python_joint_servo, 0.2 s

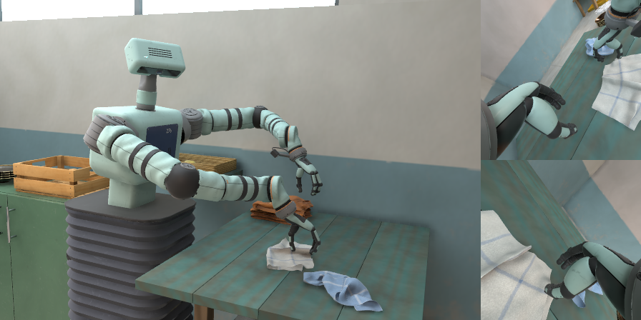R joints 75 28 -72 75 61 -72 81, 606 -21 854, 0 -1 -100, 98 19 0, 40, tips 12 13 104, 18 66 105, 4 66 105. L joints 83 71 -77 107 82 -59 62, 552 205 978, 0 0 -100, -94 33 0, 40, tips 13 -13 104, 18 -65 106, 4 -66 105. Torso joints 249. Base. Camera 926 -1256 1324, -39 91 -16, 92 40 3
right.servo_j([1.301, 0.483, -1.254, 1.305, 1.062, -1.251, 1.414])
right.gripper.move(0.040)
right.move_thumb(0.012, 0.013, 0.104)
right.move_index(0.018, 0.066, 0.105)
right.move_middle(0.004, 0.066, 0.105)
left.servo_j([1.445, 1.244, -1.349, 1.875, 1.440, -1.037, 1.081])
left.gripper.move(0.040)
left.move_thumb(0.013, -0.013, 0.104)
left.move_index(0.018, -0.065, 0.106)
left.move_middle(0.004, -0.066, 0.105)
torso.move(0.249)
base.move(0.000, 0.000, 0.000)

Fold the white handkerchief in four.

right.servo_j([1.295, 0.519, -1.256, 1.312, 1.092, -1.137, 1.238])
right.move_thumb(0.012, 0.014, 0.104)
